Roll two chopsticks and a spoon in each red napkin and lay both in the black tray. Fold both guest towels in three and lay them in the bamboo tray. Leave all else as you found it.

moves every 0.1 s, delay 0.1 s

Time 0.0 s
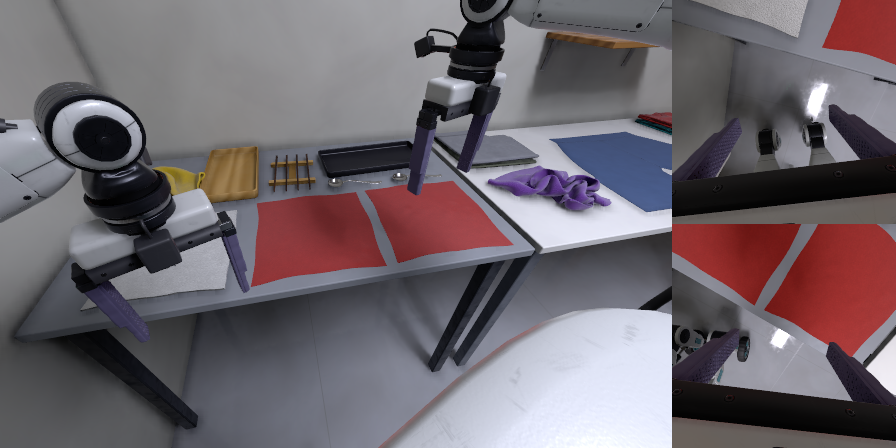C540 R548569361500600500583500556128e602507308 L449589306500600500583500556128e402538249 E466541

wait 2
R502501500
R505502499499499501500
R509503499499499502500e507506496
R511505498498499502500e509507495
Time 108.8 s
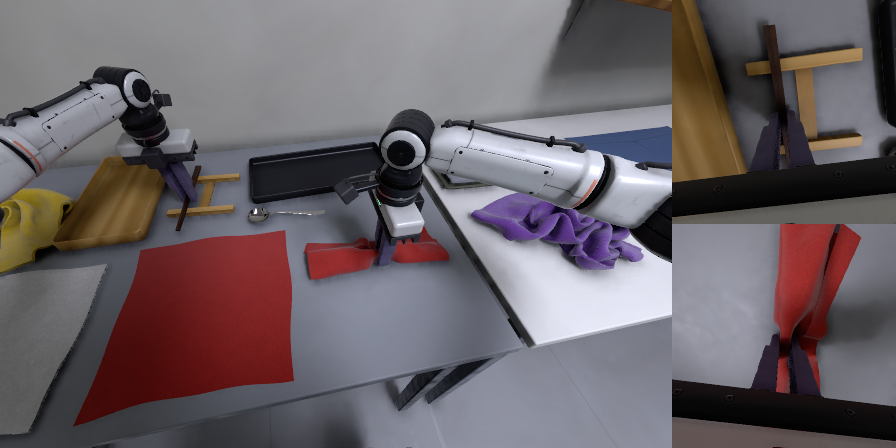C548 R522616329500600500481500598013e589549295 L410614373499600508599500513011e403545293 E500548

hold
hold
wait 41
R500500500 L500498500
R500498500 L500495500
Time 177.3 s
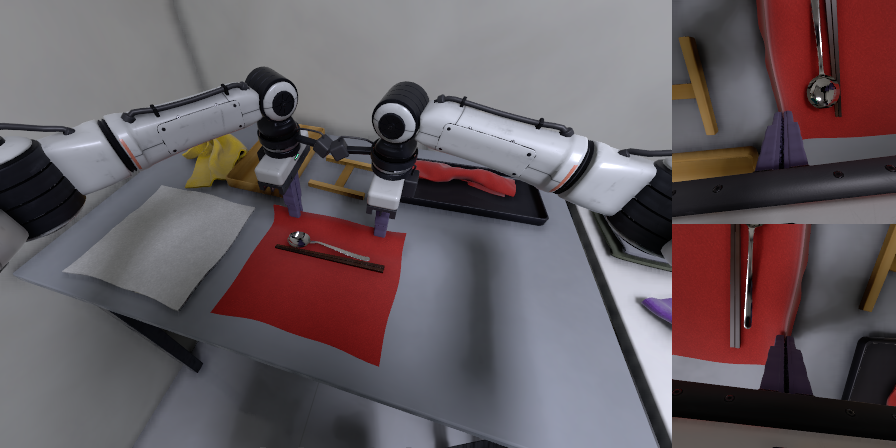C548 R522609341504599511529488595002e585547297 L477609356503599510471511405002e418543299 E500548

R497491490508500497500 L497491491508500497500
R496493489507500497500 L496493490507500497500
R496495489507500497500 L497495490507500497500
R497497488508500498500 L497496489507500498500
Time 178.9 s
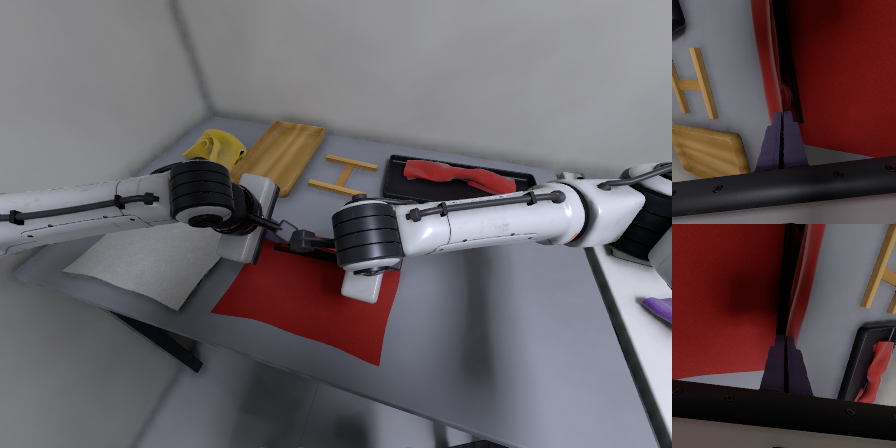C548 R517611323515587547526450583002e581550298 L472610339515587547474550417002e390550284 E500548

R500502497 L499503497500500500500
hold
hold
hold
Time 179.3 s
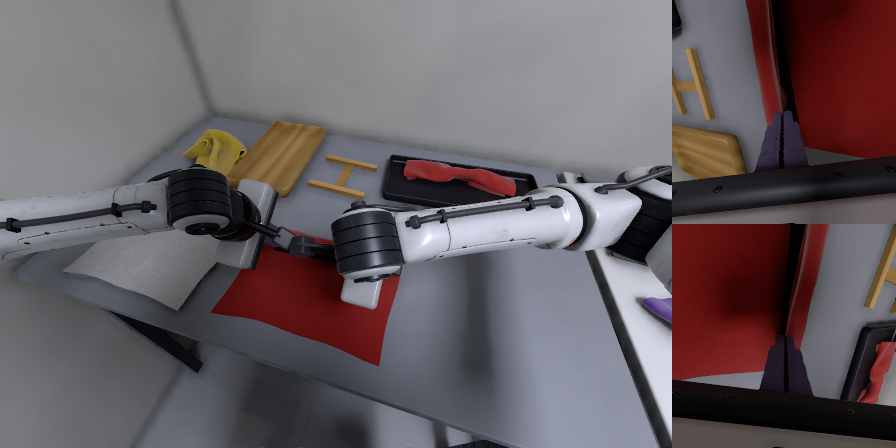C548 R517612322515587547526450583002e581550298 L471611337515587547474550417002e390550283 E500548

R500500500500500500514 L500500501501500500514
hold
hold
hold
hold
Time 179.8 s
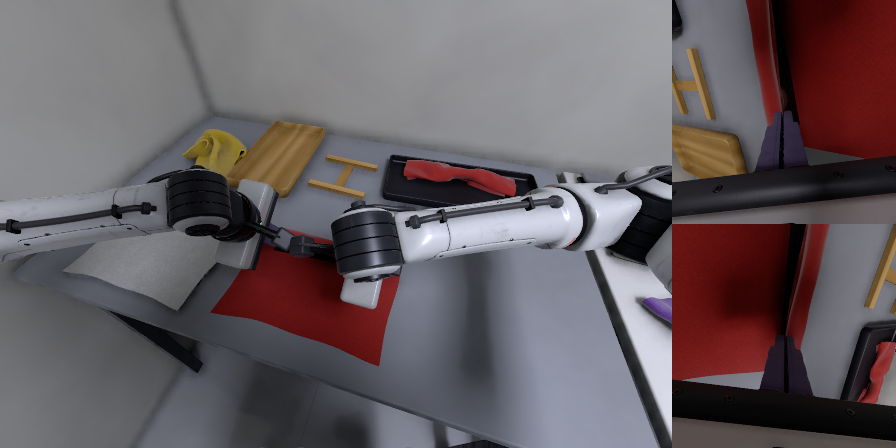C548 R517612322515587547526450583015e581550298 L471611338515586548475550417012e390551283 E500548

hold
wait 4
R500500499 L500500499
R499500498 L499500498
R499499496 L498500496
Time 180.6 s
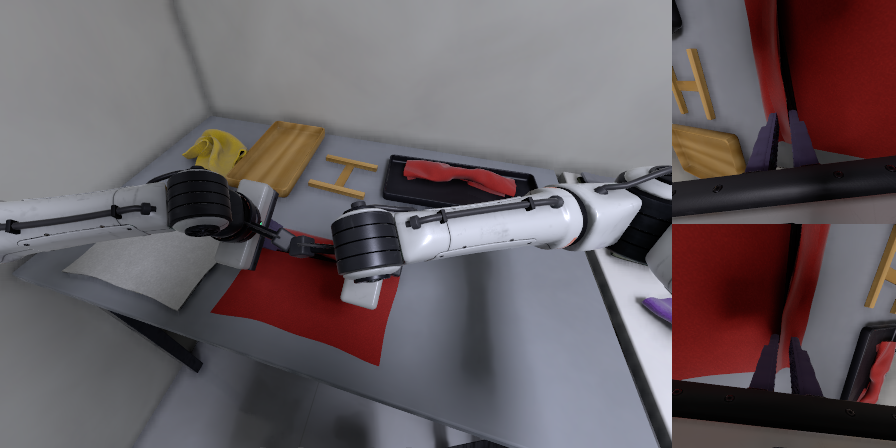C548 R517612322515587547526450583016e581550298 L471611337515586548474550418016e389551283 E500548

R498499493 L498499493
R497498490e496496502 L497498490499500500500
R496497488498500501500e495489503 L496497488497500501500
R495495486495500502500e498486503 L494495486495500502500
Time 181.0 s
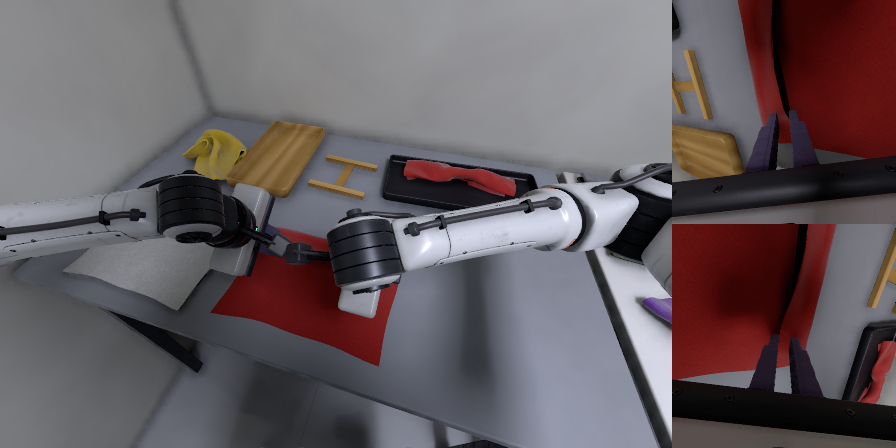C548 R515611319515587547526451583016e580550298 L470611334515587547474549417016e388550281 E500548

R494493484491500502500e500487502 L494493483492500503500e498488502
R494491483488500503500e502486501 L494492481488500504500
R494489482485500504500e504487500 L494490480485500505500
R494489483485500505500e506491499 L494489481484500505500
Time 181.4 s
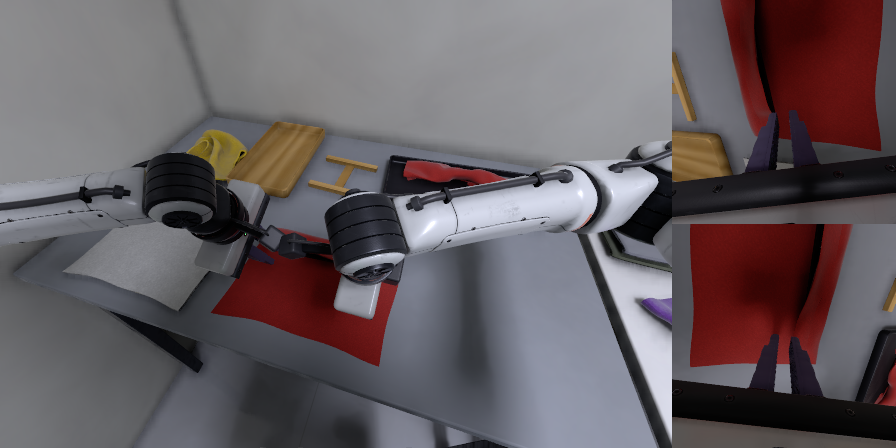C548 R513608311511593534527464589016e580544299 L467608326510593534472536411016e388546282 E500548

R493489484486500505500 L494489483486500504500
R495491487489500504500 L495491486489500503500
R497494492492500502500 L497494490492500502500
R499497496496500501500 L498497495496500502500
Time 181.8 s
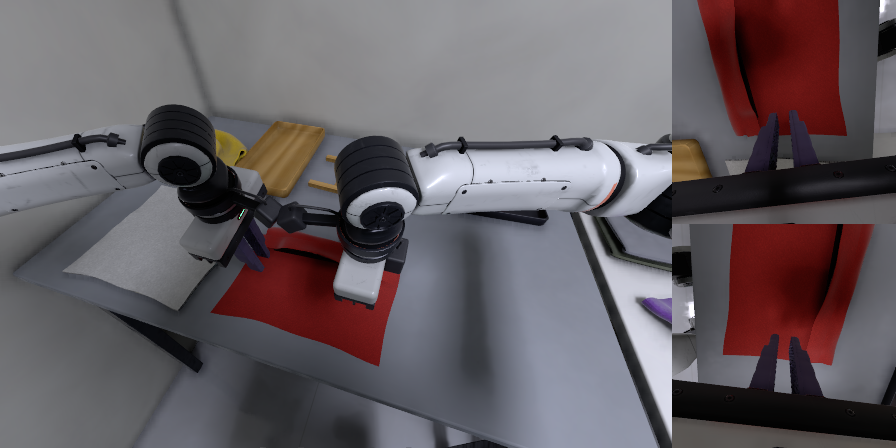C548 R510603305505599514529485595016e582542299 L465603319505599515471515406016e390542285 E500548

R499499498 L499499498498500501500
hold
hold
hold
R499502498499500500527 L499502498500500500527
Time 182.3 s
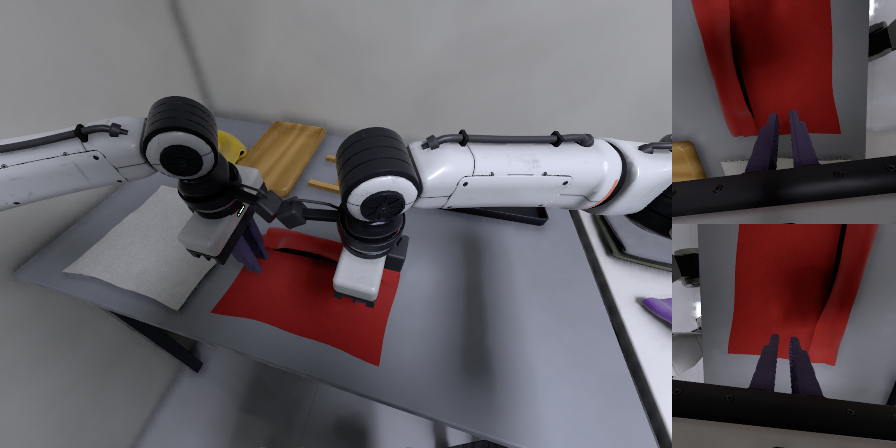C548 R510603304504599514529486595016e582542299 L465603318504599513471514405016e391541285 E500548

R498504494498500500500 L498504495499500501500
R496508488496500501500 L496508489496500501500
R494511484495500502500 L494511483495500501500
R492513481494500502500 L492514480494500502500
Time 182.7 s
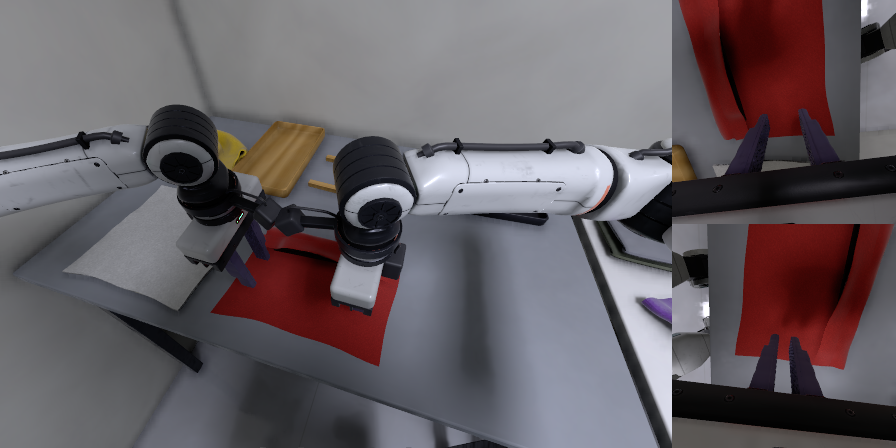C548 R509605300503600509529490595016e582543299 L463605315503600509470510405043e390542285 E500548

R492515479494500502500 L492515480493500502500
R493514483495500502500 L494514484495500502500
R495513488496500501500 L496513488497500501500
R498511494 L497511494498500501500
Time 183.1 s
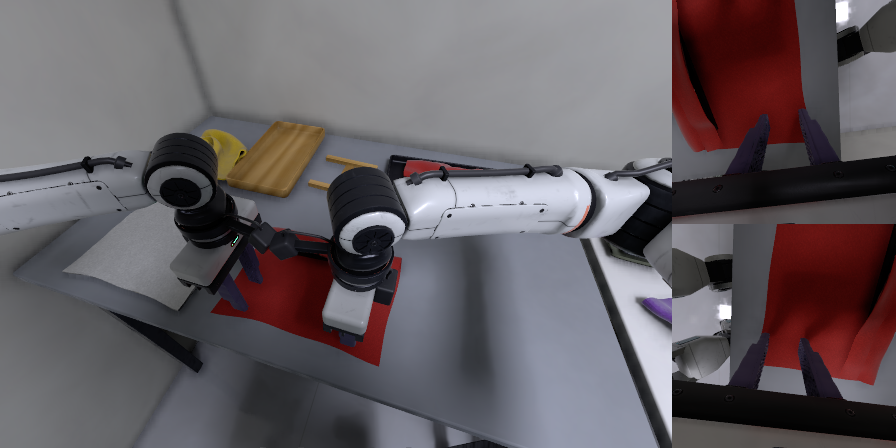C548 R505612292500600501529499596043e580550298 L460612306500600501470501405043e388546283 E500548

R499510497 L498510498
R500509499 L500509499
R500507499 L500508499
R500505500 L500505499
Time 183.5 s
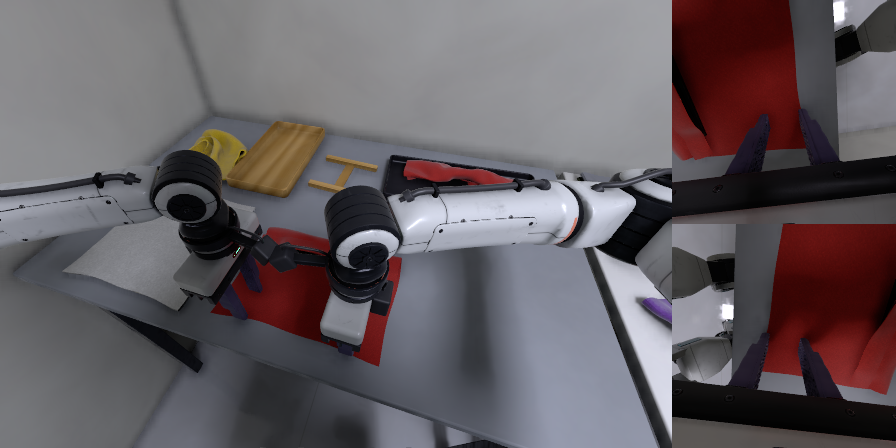C548 R505616291501600500529500596043e580551298 L460616306500600500470500405043e389547283 E500548

R500504500 L500503500
hold
hold
R500503500500500500493 L500503500500500500493
hold
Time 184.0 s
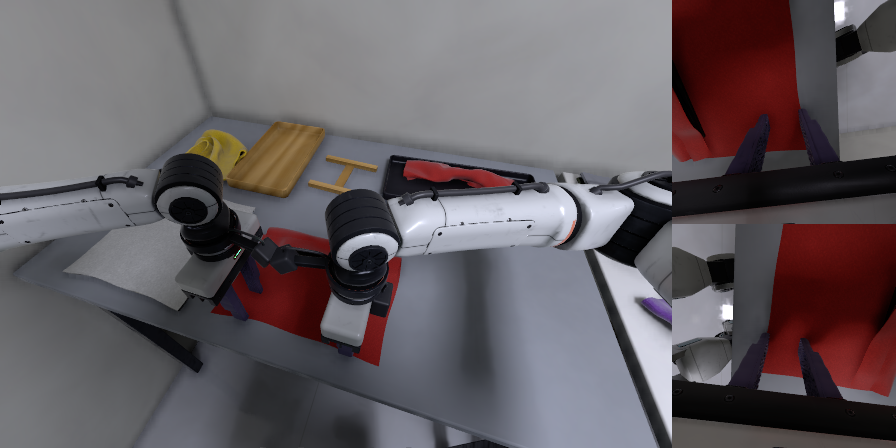C548 R505616291500600500529500596043e580552298 L460616306500600500470500405043e389548283 E500548

hold
R500503500500500500504 L500503500500500499497
hold
R500503501500500500497 L500503500500500500500
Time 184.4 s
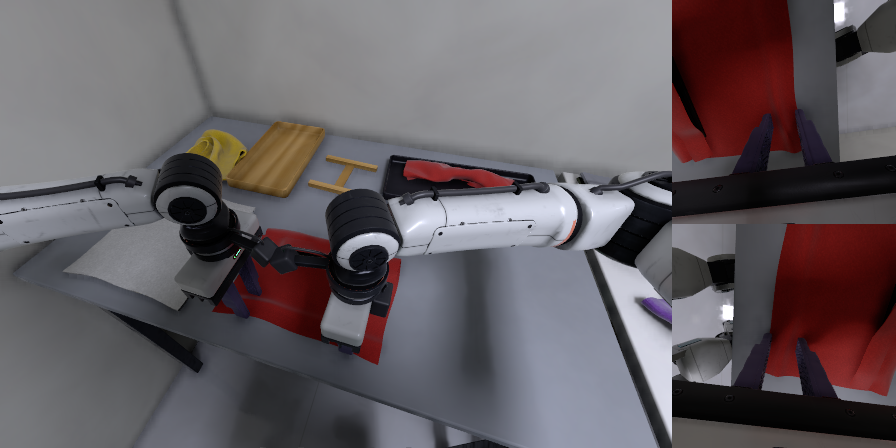C548 R505616291500600500529500596036e580552298 L460616306500600500470500405033e388548282 E500548

hold
hold
hold
R501503500
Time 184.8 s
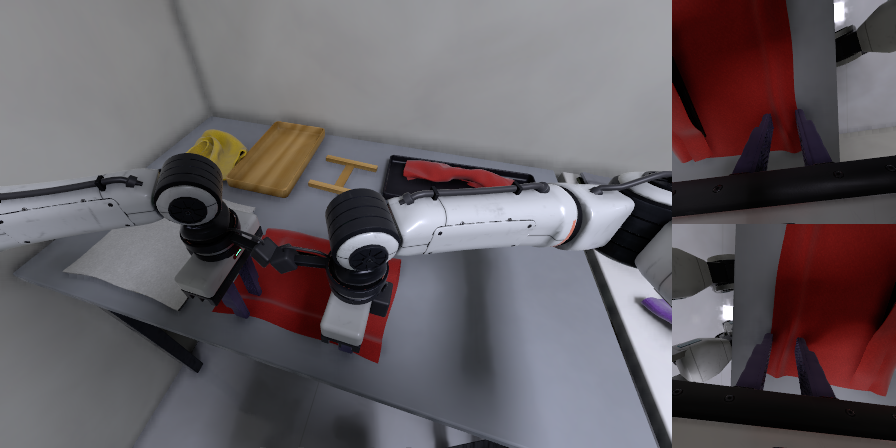C548 R505616291500600500529500596033e580552298 L460616306500600500470500405033e389548283 E500548

R501503500500500500493 L500503500500500500493
hold
R501503500500500499497
L500503500500500500504
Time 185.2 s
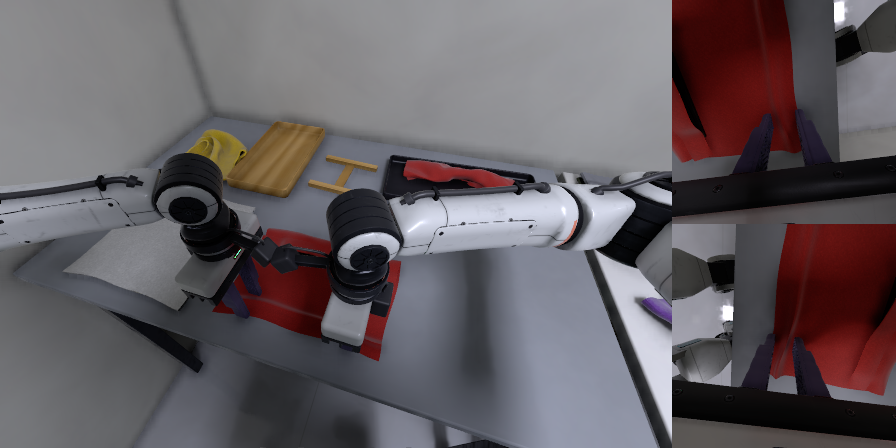C548 R505616291500600500529500596023e580552298 L460616306500600500470500405028e389548283 E500548

L499503500500500500507
hold
hold
L500503500500500500490
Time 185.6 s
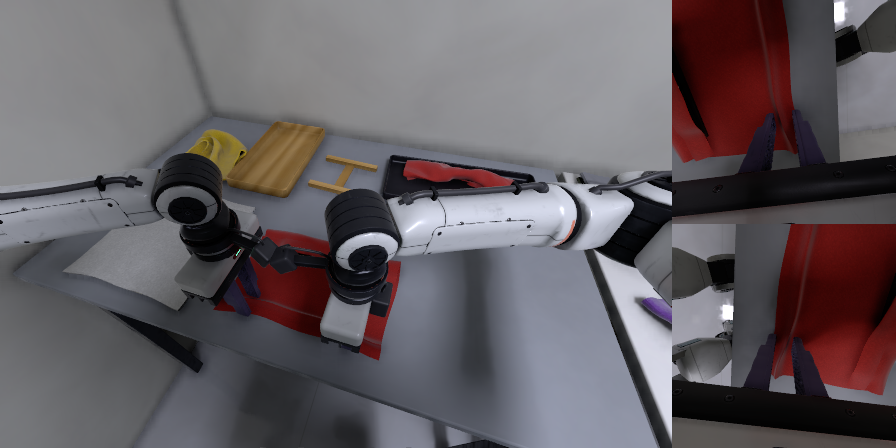C548 R505616291500600500529500596023e580552298 L460616306500600500470500405025e388548283 E500548

R501503500500500500493 L500503500500500500493
hold
hold
R501503500500500499504 L499503500500500500497
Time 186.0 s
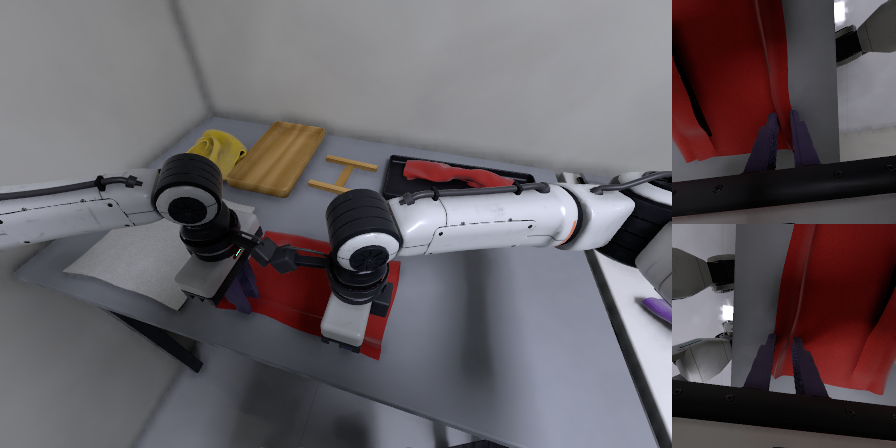C548 R505616291500600500529500596017e580552298 L460616306500600500470500405018e389548283 E500548

R501503500500500499497
hold
hold
R501503500500500500496 L500503500
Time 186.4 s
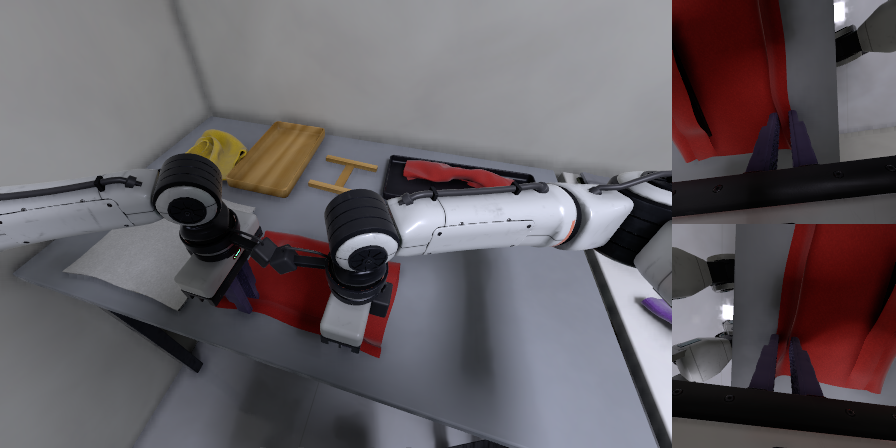C548 R505616291500600500529500596014e580552298 L460616306500600500470500405015e388548283 E500548

R501503501500500500495 L500503500500500500494
hold
R501503501500500500497 L499503500500500500497
hold
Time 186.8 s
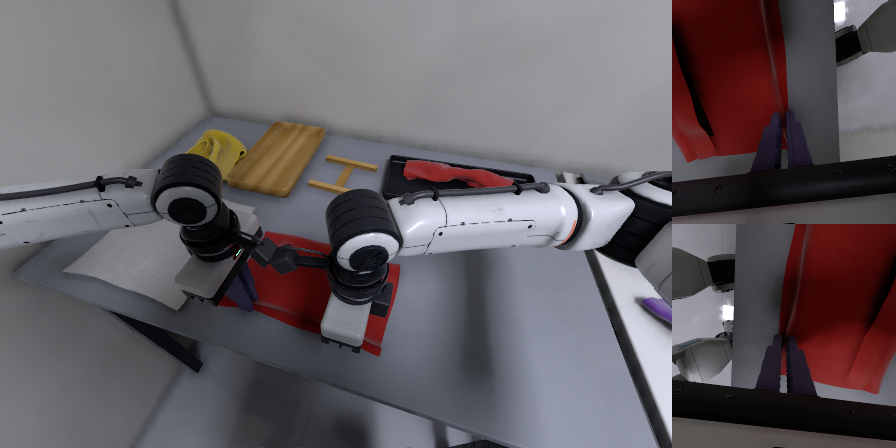C548 R505616291500600500529500596002e580552298 L460616306500600500470500405002e388548282 E500548

R500503500500500499497 L499503499500500500497
hold
hold
R501503500500500500504 L499503499499500500504
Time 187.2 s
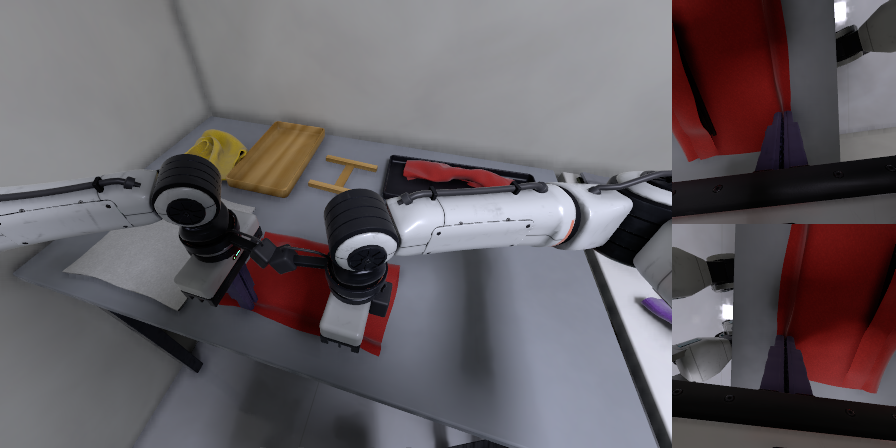C548 R505616291500600500529500596002e579552298 L460616306500600501470501405002e388548282 E500548

hold
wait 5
R501500500 L499501500
R501497501 L500498500
R501491502 L500491501
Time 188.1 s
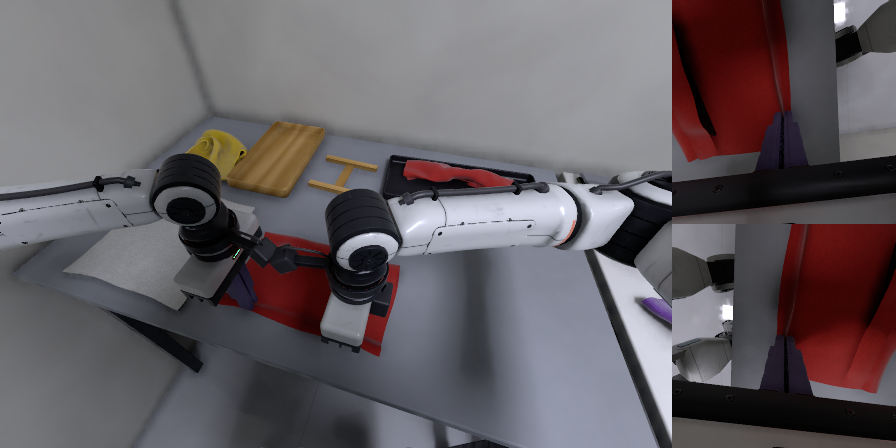C548 R505616291500600500529500596002e580552298 L460616306500600500470500405002e388547282 E500548

R501485503 L501485503
R501482505 L502482505
R502480508 L502480508
R503480510 L503480510
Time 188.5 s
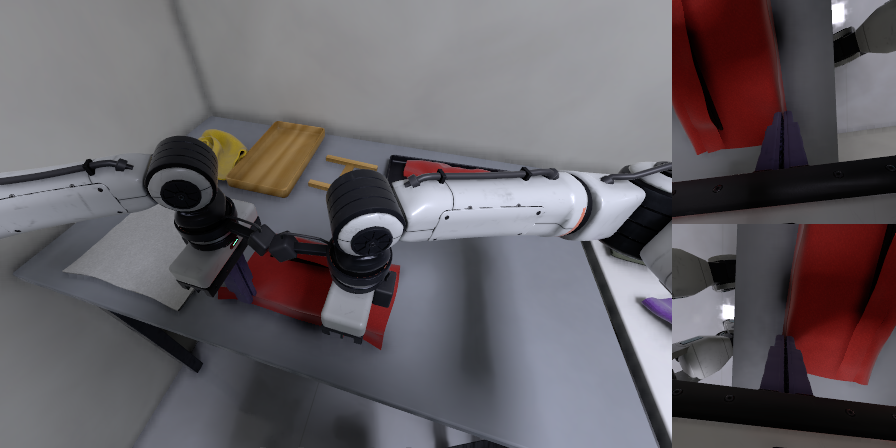C548 R506609293500600500529500596002e580548298 L460610307500600500470500405002e389544284 E500548

R504481512 L504481511e505488506
R504483514 L504482513
R504484515 L504484515
R505486516 L505486517
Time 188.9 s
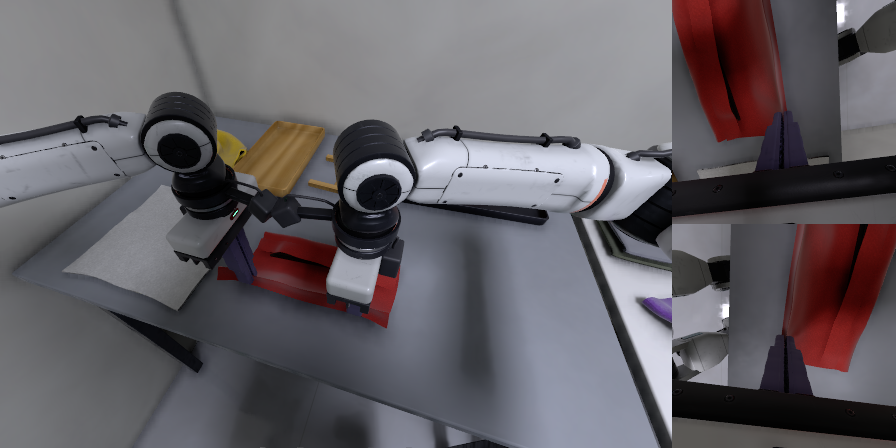C548 R507601299500600500529500596002e582543299 L462601313500600500470500405002e392539287 E500548

R506488518 L506488518
R506490520 L506490519
R506492520e505493499 L506492520
R507494521e504494499 L507494521
